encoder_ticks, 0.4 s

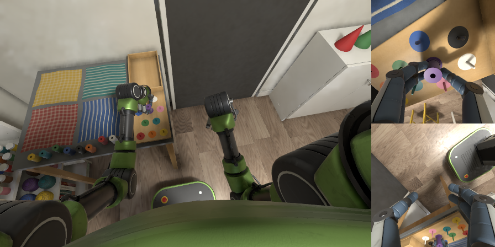R joints -11 -9 134 -25 -93 -148, 418 -202 134, 0 0 -100, -87 50 0, 60, tips 0 -39 145, 12 38 146, -12 38 146. L joints -10 13 94 16 -70 157, 590 98 46, 0 0 -100, 83 -55 0, 22, tips 0 21 145, 12 -17 146, -12 -18 146. Torso joints 603. Base. Camera 94 -12 808, 43 -8 -90, -18 -98 0
1919,1948,3578,1760,990,368,60,0,-39,145,12,38,146,-12,38,146,1929,2191,3121,2225,1255,3830,22,0,21,145,12,-17,146,-12,-18,146,603,0,0,2048

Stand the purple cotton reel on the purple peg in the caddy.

1919,1948,3578,1760,990,368,61,0,-40,145,12,39,146,-12,39,146,1929,2191,3121,2225,1256,3829,34,0,28,145,12,-26,146,-12,-26,146,603,0,0,2048
